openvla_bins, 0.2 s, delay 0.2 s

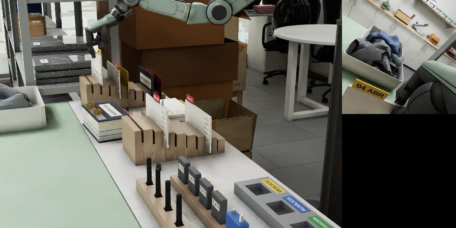R -297 -237 1919, -11 95 28, -99 -8 -13, 0, tips 19 47 148, 22 64 150, 8 53 76, -13 51 68. Base. Camera 583, -1 -95 -31

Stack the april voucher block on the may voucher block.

138 116 97 128 126 130 0 128 128 128 128 128 128 128 128 128 128 128 128 128 128 128
